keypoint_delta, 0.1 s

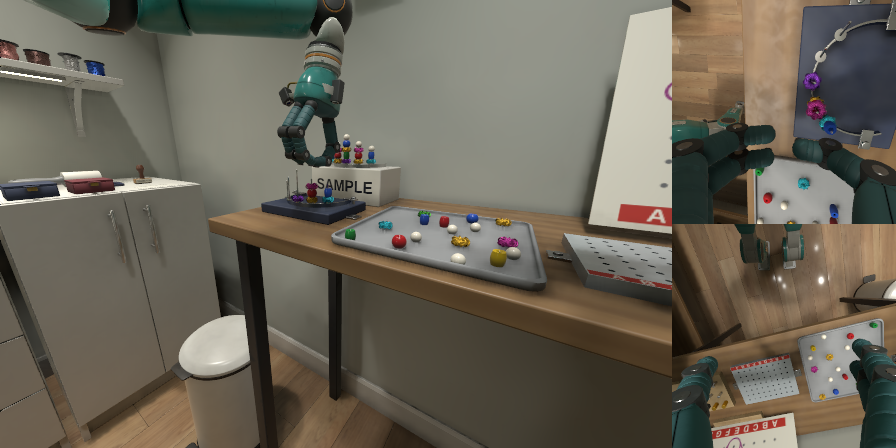R 169 -121 132, 0 100 0, -70 0 71, 126, tips 0 -75 146, 12 74 147, -12 74 147. L -42 26 432, -14 98 -12, 55 18 81, 14, tips 0 16 128, 12 -15 130, -12 -16 130. Base. Camera 924, 0 28 96, 100 0 0

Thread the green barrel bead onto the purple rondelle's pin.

R500500500 L529511457503501496498498489t500502501i500500500m500500500
